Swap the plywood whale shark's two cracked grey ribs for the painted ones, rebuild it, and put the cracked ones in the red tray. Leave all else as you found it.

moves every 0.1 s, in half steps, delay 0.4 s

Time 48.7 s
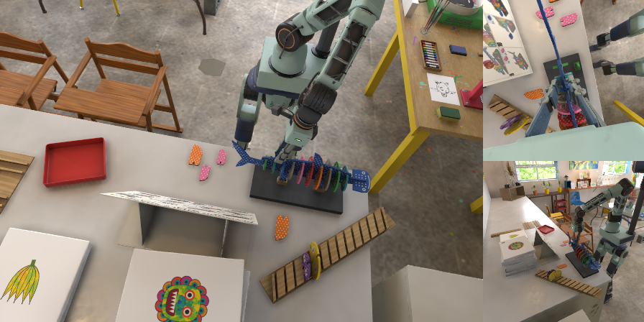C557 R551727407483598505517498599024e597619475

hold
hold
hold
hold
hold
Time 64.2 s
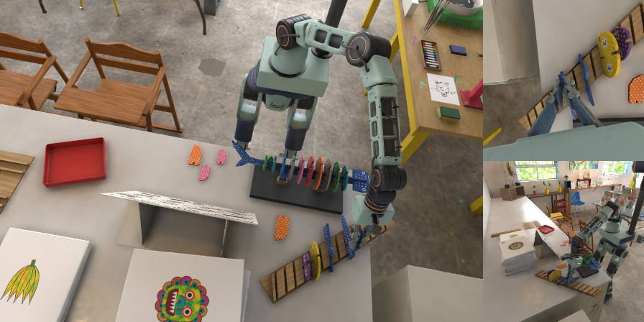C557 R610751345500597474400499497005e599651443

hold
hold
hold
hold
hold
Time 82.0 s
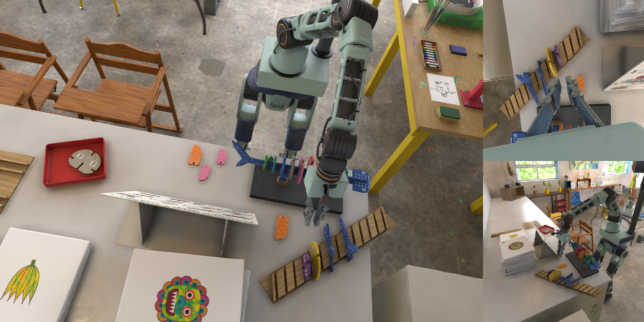C557 R572727349500597475400499497015e583632452

R499522493
R498508499
hold
hold
hold
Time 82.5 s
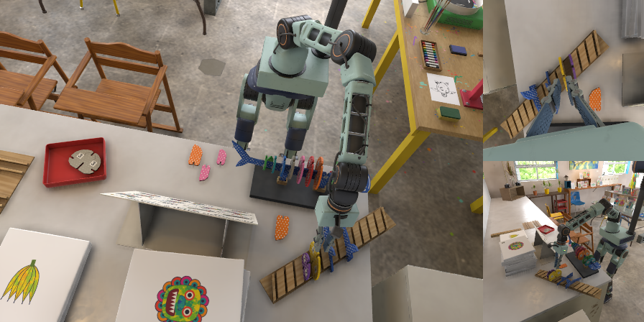C557 R580741338500597475400500497015e587649440

hold
hold
R497500501
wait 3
R500508500
R500520500
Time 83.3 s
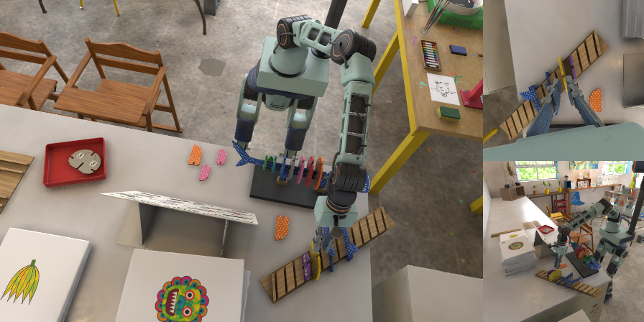C557 R580742338501597474400500497015e587649440

R500534500
R500542500
R502534501
R500520500
R500510500
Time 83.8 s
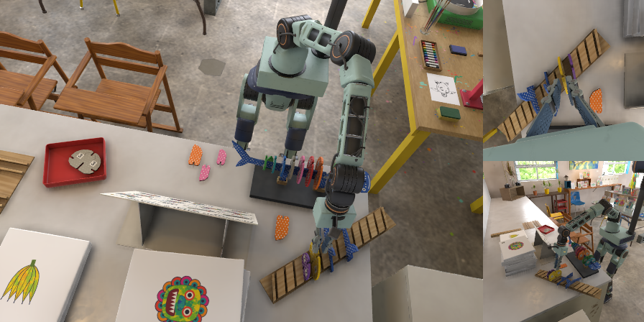C557 R580745338500597474400500497015e587650439

R500506500
hold
hold
R500498500500500500485
hold
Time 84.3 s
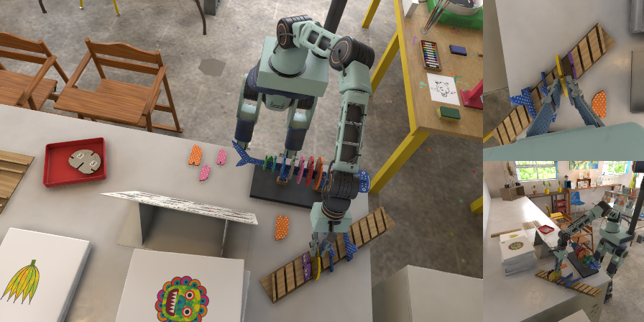C557 R580752338501597474400500497015e587653438

hold
hold
hold
hold
R500486500
R501470503
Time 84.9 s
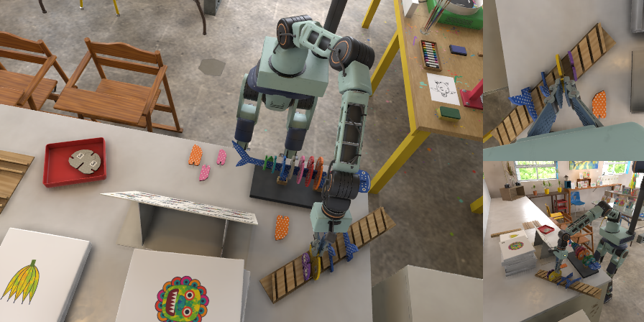C557 R580751338501597474400500497005e587653438

R504452518
R507440538502504501500
R510434565502508501500
R516442587502512501500
R518446599502516501500
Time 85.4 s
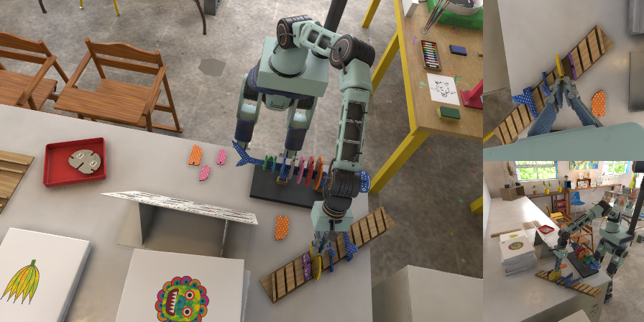C557 R580747339501597474400500497005e587648440

R518448604502516501500e526428590
R517448601502516501500e520436591
R517448601504514502500e509442592
R519448602504508502500e494444593
R517450601502504501500e480446594
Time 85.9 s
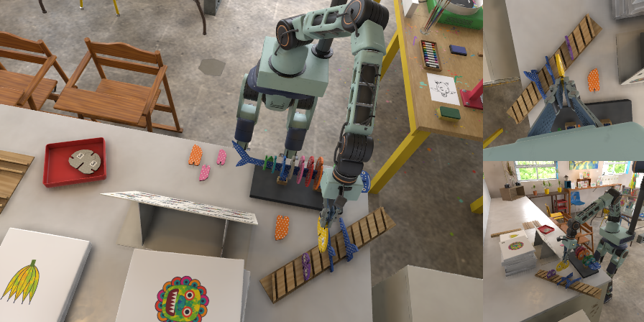C557 R584732357498596473400500506005e592631456

R517456601e468452592
R517464598e458458584
R515486581
R511508559
R505522532
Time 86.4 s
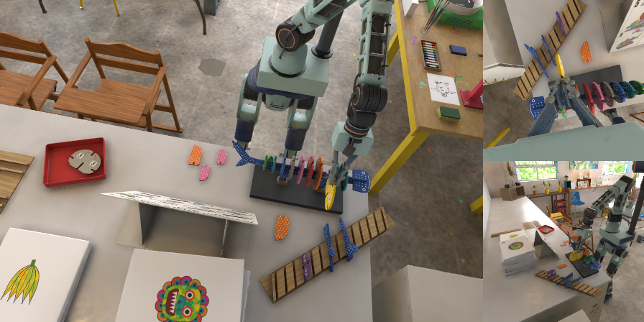C557 R589718385495596473401500515005e593613483

R502524513
R500516504
hold
hold
hold
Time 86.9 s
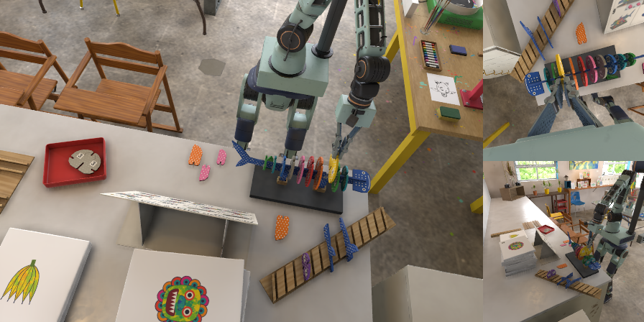C557 R593716404495596474401499516005e584606498

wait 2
R500502500
R501504498503500499500
R501508498
R500510500
R499510502
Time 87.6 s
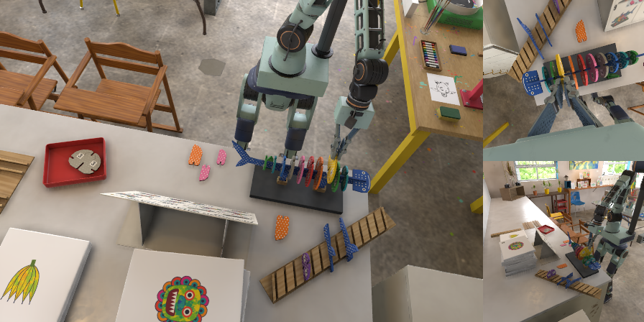C557 R593718405495597474401499516005e585606498

R500510500
R500512500
R500512500
R500510500
R500510500
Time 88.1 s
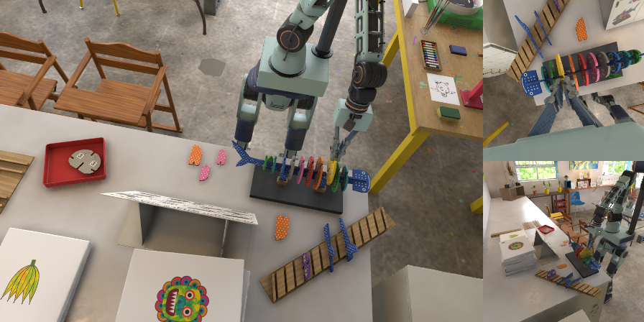C557 R593720405495597475401499516005e586607496

R500510500
R500510500
R500510500
R500510500
R500510500
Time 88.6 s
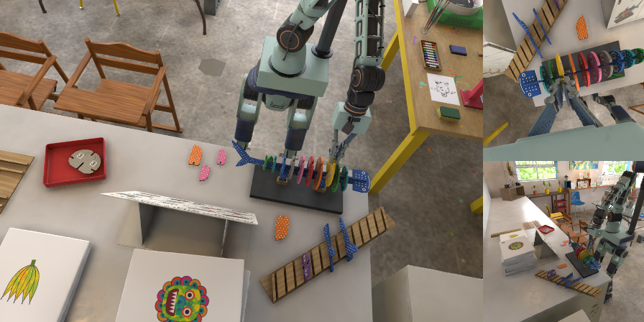C557 R593723405495597476401499516005e588608495

R500510500
R500512500
R500512500
R500510500
R500510500
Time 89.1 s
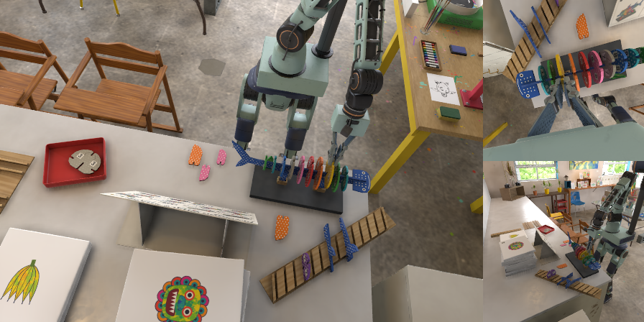C557 R593726405495597475401499516005e589608494

R500510500
R500510500
R500510500
R500510500
R500508500
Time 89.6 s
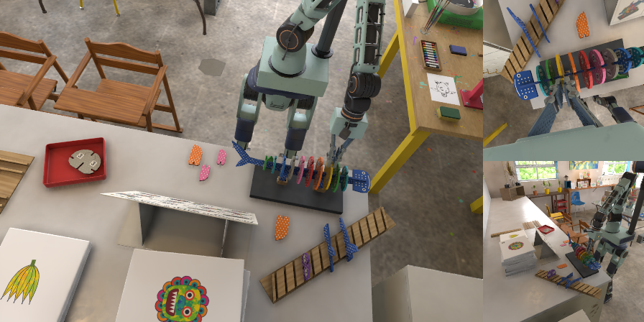C557 R593729405495597475401499516005e590609492

hold
R500500500
hold
R500500500
hold
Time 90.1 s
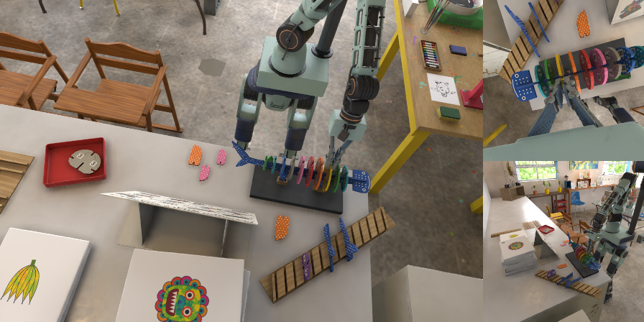C557 R593731405495597475401499516005e591610491

hold
hold
R500500500500500500510
R500500500500500500509
hold
hold
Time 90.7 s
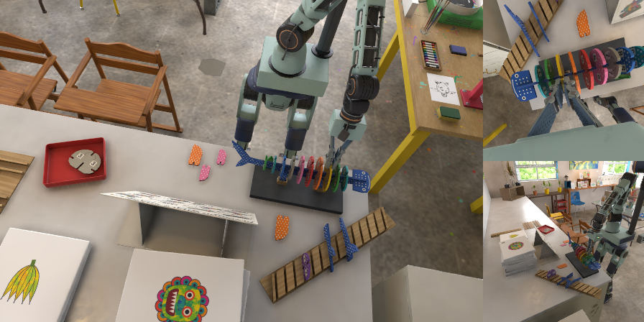C557 R593731405495597475401499516005e591610491

R500494500
R500482500
R498460499503500499500
R493440501505500498500
R477438501514500499500
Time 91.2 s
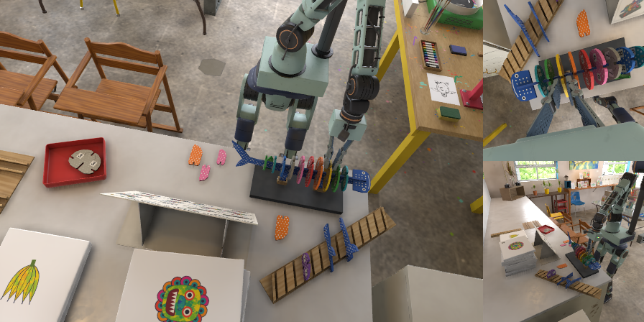C557 R593731405495597476401499516015e591610491

R454452500524500497500
R429472497530500496500
R407498499530500496500
R404516500520500497500
R416524499
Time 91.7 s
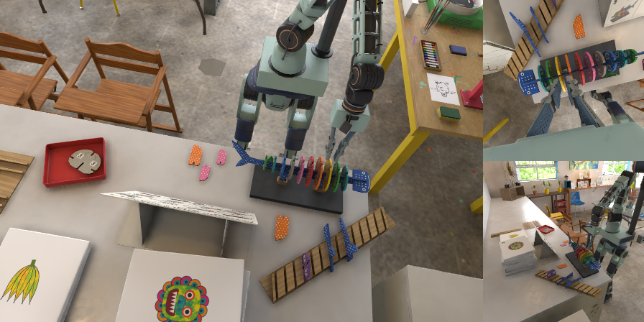C557 R589718405497598483401499516015e586607494

R438520500502500501500e496508477
R462514499
R480508498
R491504500
hold
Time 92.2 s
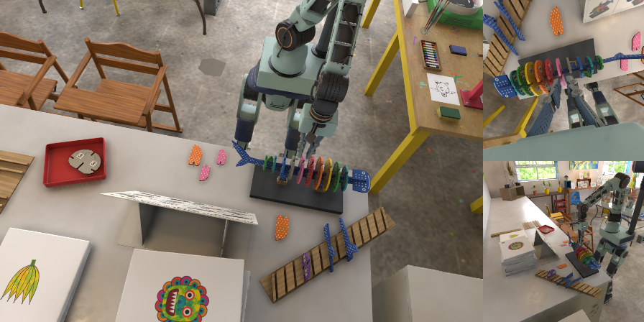C557 R566719405500600500401500515015e582610483

hold
hold
hold
R500510500
R500522500500502500500
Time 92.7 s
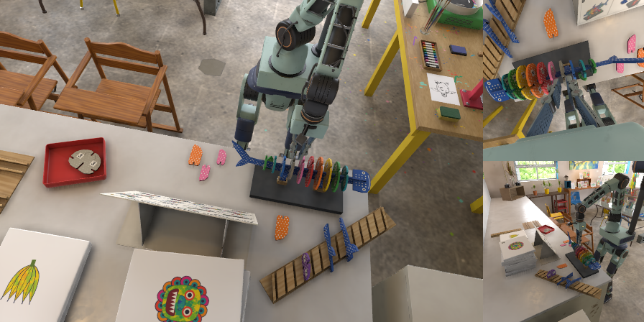C557 R563721405500600500401500515015e582611480

R499534502
R499542502
R500536500
R500524500
R500510500500500500500
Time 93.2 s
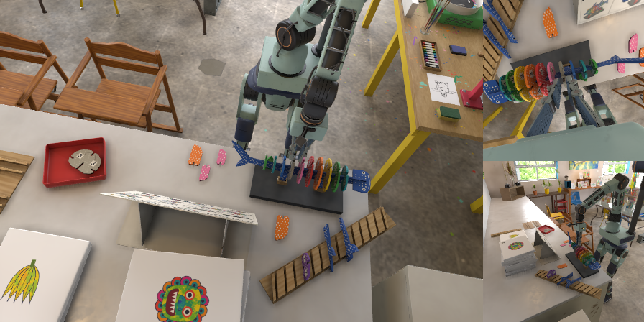C557 R563724405500600500401499516015e583612479

R500504500
hold
hold
R500500500500500500485
hold
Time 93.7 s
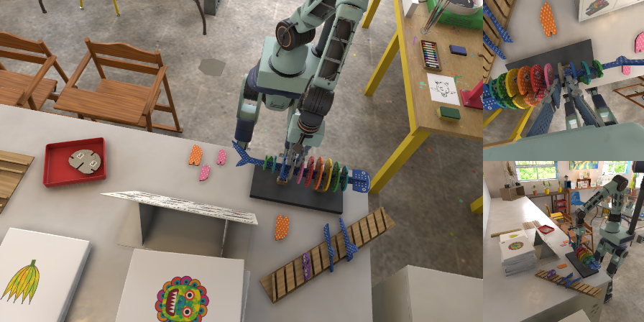C557 R562731405500600501401499516015e584614476

hold
hold
hold
hold
R500484500
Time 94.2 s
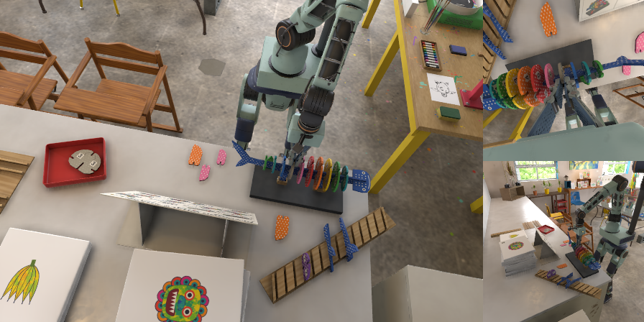C557 R563731405500600501401499516006e584614475

R500466500
R500450500
R500438500
R498420499
R493408501500504500500e482482536
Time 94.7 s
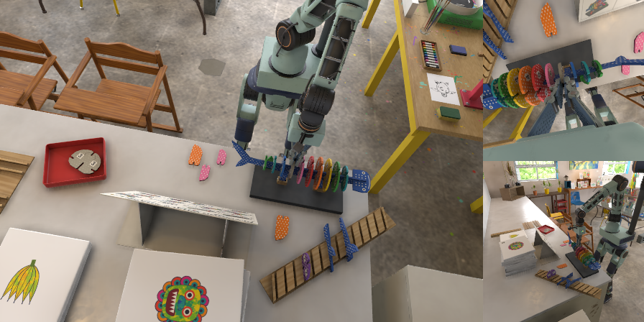C557 R563729405499600501401499516005e584613476

R480398503496508498500e474480543
R462392502491514495500e461478549
R436408504486522492500
R413432505483528493500
R394464506479534493500
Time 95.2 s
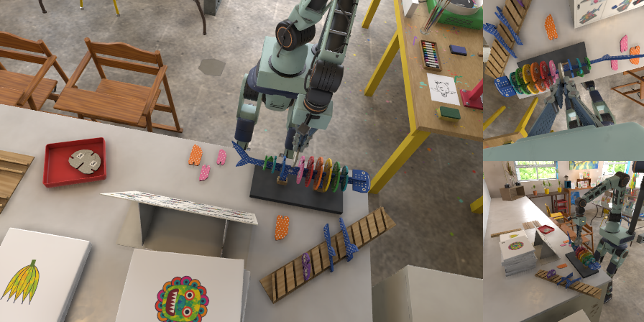C557 R561708405500600499402500518005e580609485

R382492506475540491500
R381510505474542490500
R381518505471542491500
R382522506473542492500
R382524506473542492500
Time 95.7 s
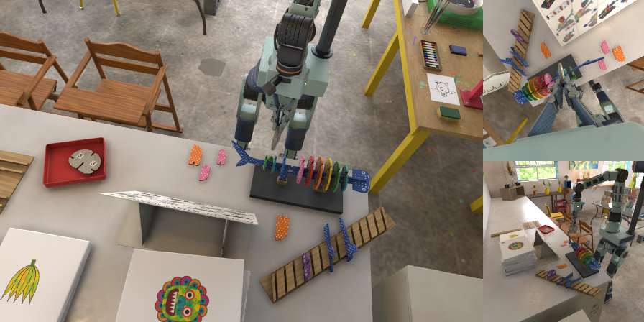C557 R540690407504598482410511542005e567603499

R383530504473542492500
R380532507473544492500
R380534507473544492500e496512436
R380534507473544492500e485518428
R380536507473544492500e469524428
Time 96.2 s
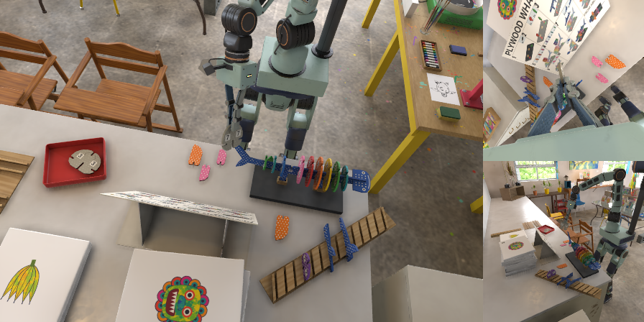C557 R507695409501590456435534568005e560603503

R382536508471542491500e456528430
R384538507473542492500e448534433
R385540505473544492500e443540434
R387540506473544492500e439544437
R386542508471544491500e434552441
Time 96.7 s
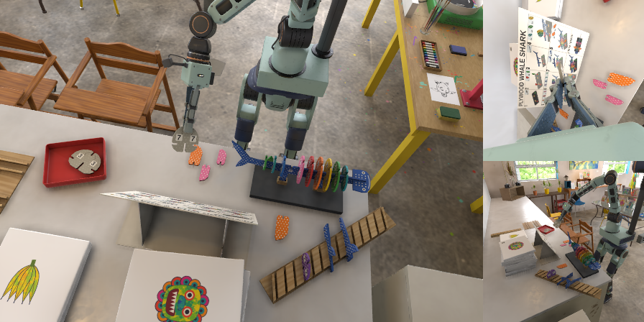C557 R475704412487576437470558576005e556607486

R387542506471542491500e433558447
R387546506473542492500e431562451
R388548504474540493500e431566455
R390548505476536494500e432570462
R390550505481528494500
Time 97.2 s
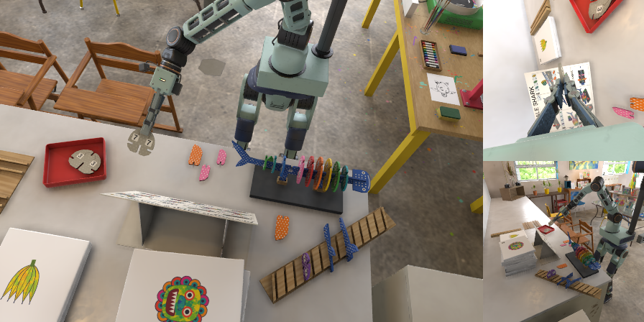C557 R443715415465560428505577563005e539618469

R390552505487522495500
R392554505490514497500
R397554505494508499500
R394558506
R397558505
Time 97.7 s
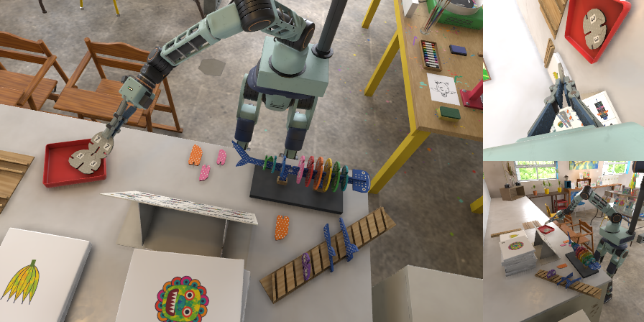C557 R412728418446549431528587541005e519637459

R409552503e436592522
R421544502
R447532501
R469522499
R489510496
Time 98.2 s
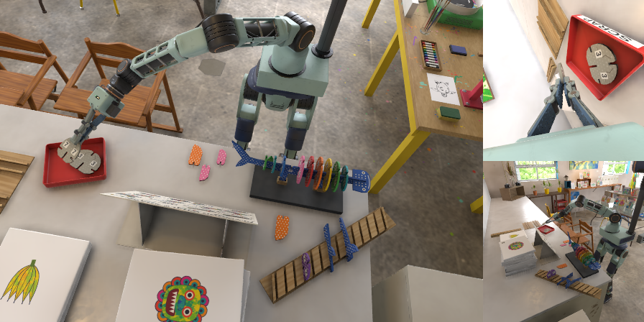C557 R382743420443547433531588536005e497660462

hold
hold
hold
hold
hold
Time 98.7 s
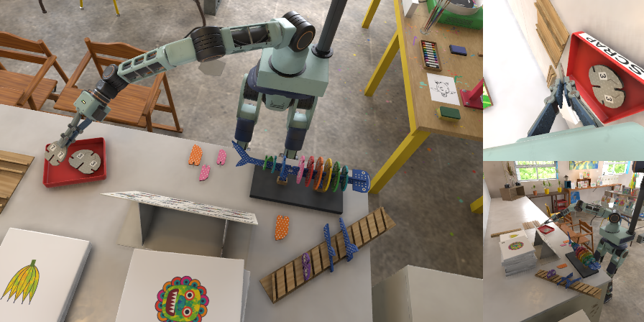C557 R371749421443547433530588536005e488674468

hold
R501502498
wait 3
R500512500
R501526503
R501540503
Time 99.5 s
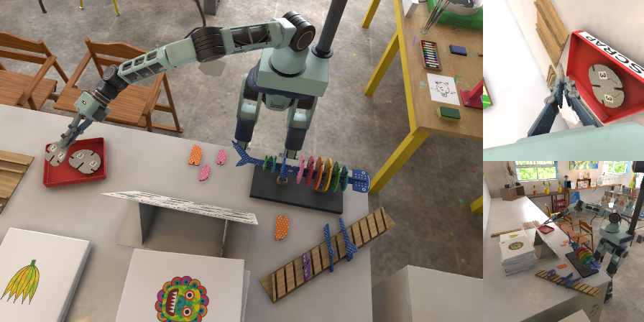C557 R372749421443547433530588536005e488674468

R500546500
R499540502
R499528502
R502514501
hold
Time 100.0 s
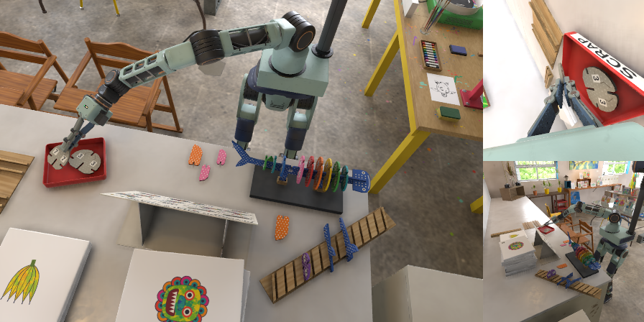C557 R372756421443547433530588536005e487678468

hold
hold
hold
hold
hold
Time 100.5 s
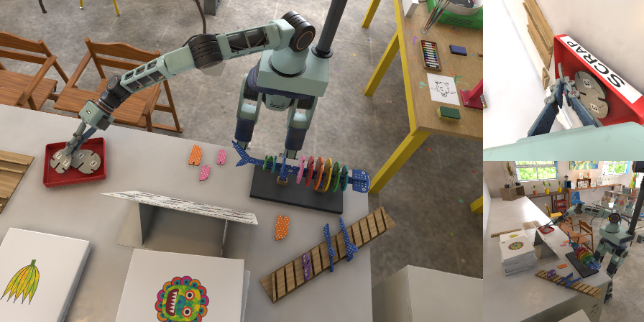C557 R372761421443547433530588536005e486682469

hold
R499500502
hold
R500500500
hold
R500500500500500500518
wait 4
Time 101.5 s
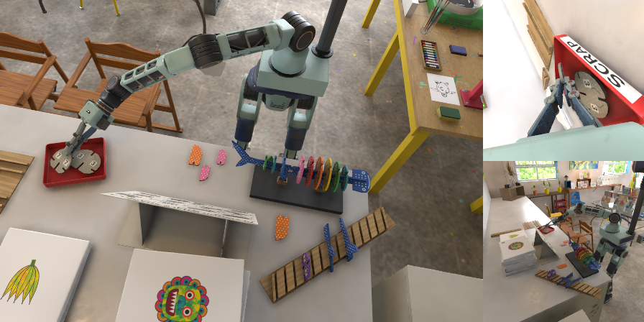C557 R372761421443547433530588536005e486682469

hold
R504496505
R511490513
R518484521e510476490
R521482528
R524470527
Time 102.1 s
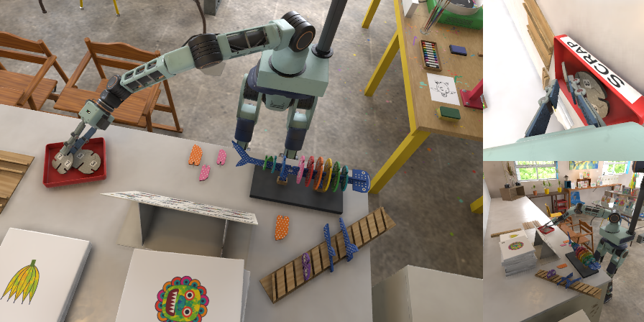C557 R372761421443547433530588536024e486681469

R528456520
R538438510502498501500
R554424498504494502500
R570414486505490503500
R577414476509486505500e563416480
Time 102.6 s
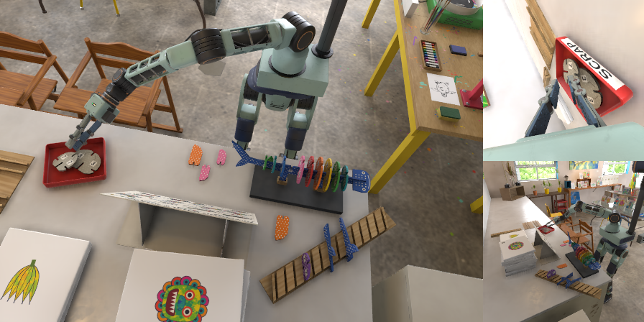C557 R377756427443547433530588536024e489674467

R580420467511480509491
R585422462513474509500
R587426463517472511500
R587428461518468512500
R592432457520464513500
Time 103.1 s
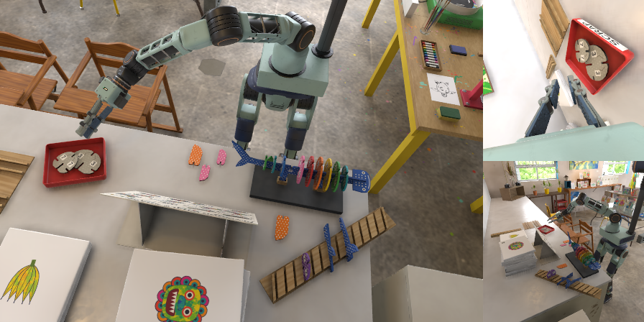C557 R393736425446548431525588541024e502652462

R592436457519464515500e568450505
R595440456519464515500e570454506
R598446456519464515500e567454512
R596450455517466514500e564458517
R600452452520464513500e565462520
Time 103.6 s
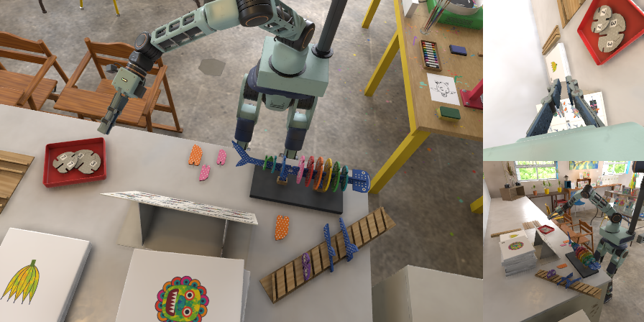C557 R417716415460553426502582558015e520633462

R600456452520464513500e563468519
R602460451519464515500e561472518
R605466451519464515500
R603470450519466515500
R604474448519466515500
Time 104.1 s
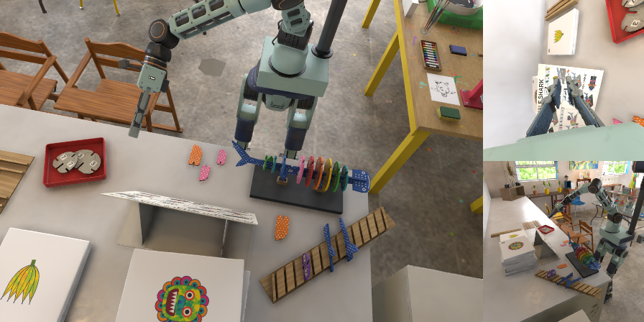C557 R443701402476562426470568567015e539621465

R606478449517466514500e548492504
R607482447517464514500
R610488446520464513500
R610490446520466513500
R607494447517466514500e542514482
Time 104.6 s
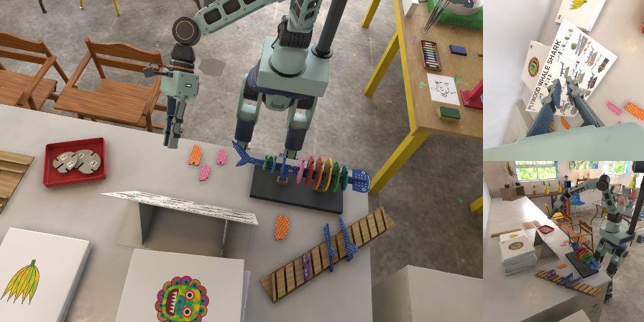C557 R472692388490573433440550563015e555615470

R604500448517466514500
R608504445519466515500
R605508446517466514500
R602516447517466514500e531534460
R602522447517466514500e532542454
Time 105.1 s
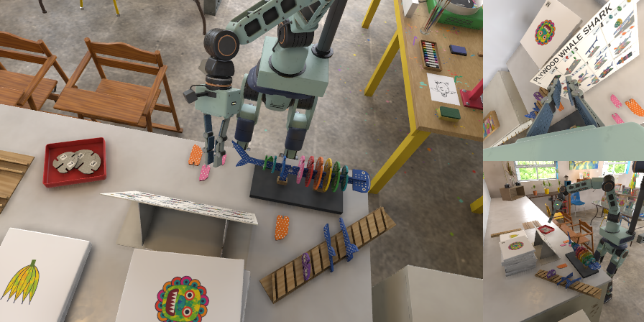C557 R501688373499584445416530546015e567616467

R602530447517468511500e531548453
R600538448515472510500
R595546447513476509500
R590554449510480508500
R586564452506486506500
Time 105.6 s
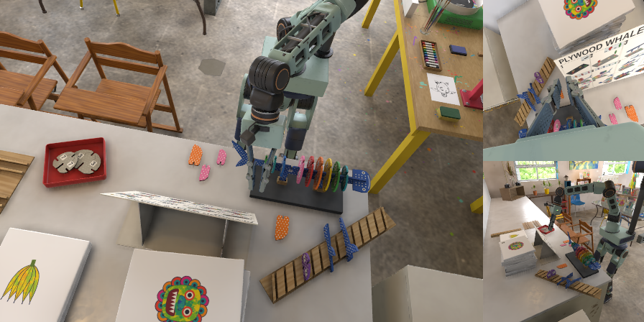C557 R529691358502592462403510520015e577624457

R580572455503490504500
R573580458
R561590463498498499500e524556472
R551600469e524560472
R536598476
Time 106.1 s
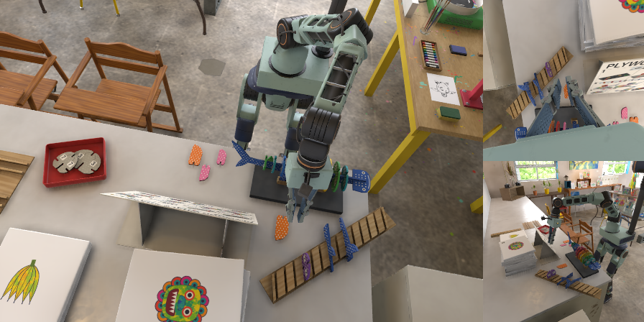C557 R555705343500597474400500500015e582640444

R524594486
R512574495
R504546497
R500524500
hold
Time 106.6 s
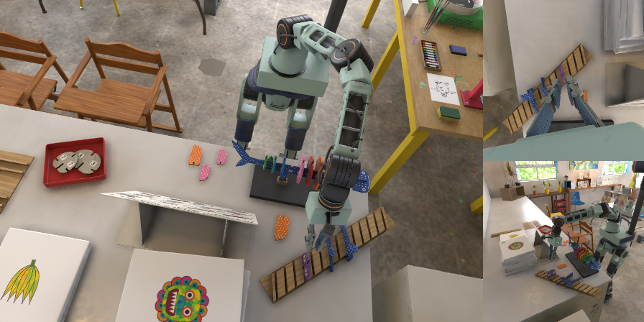C557 R571730333500597475400499497015e588656437

R500502500
hold
hold
R499508497
R498520495
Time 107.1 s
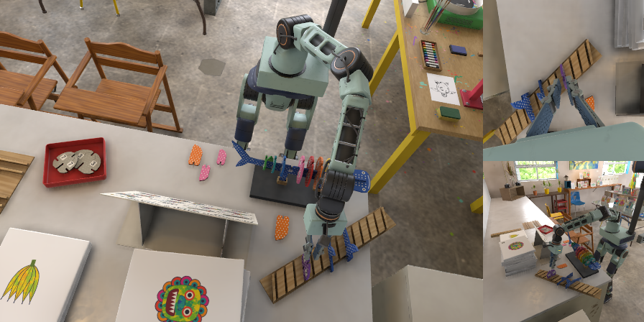C557 R572743332500597474400500497015e589660435

R499534493
R500542496501502498500
R500536500
R500522500500500500500
R500510500
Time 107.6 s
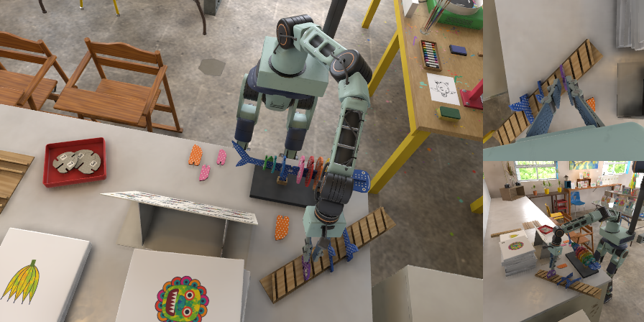C557 R572746332500597474400500497015e589662434

R500506500
hold
hold
R500500500500500500485
hold
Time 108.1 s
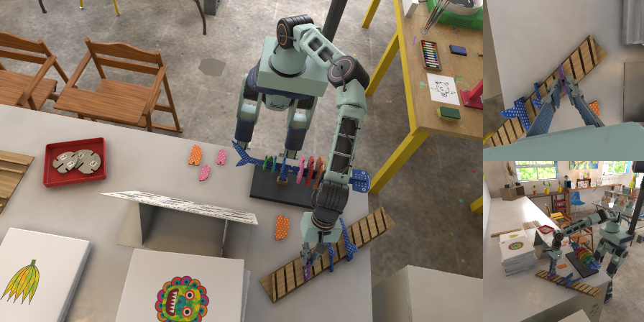C557 R572752331501597474400500498015e589666433

hold
hold
hold
hold
R500486500
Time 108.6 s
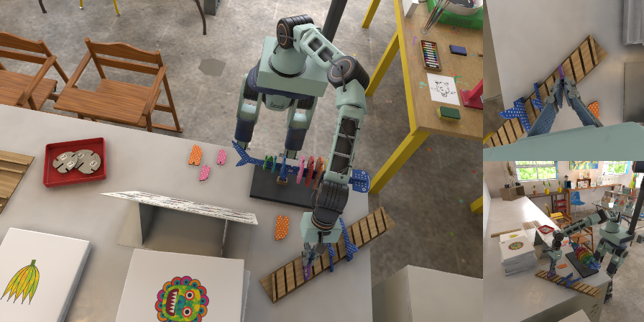C557 R572753331501597474400500498006e589666433

R498470504
R495456518e512468516
R490448535e523450529
R482442561500506500500
R474438584502510501500
R474438597502512501500
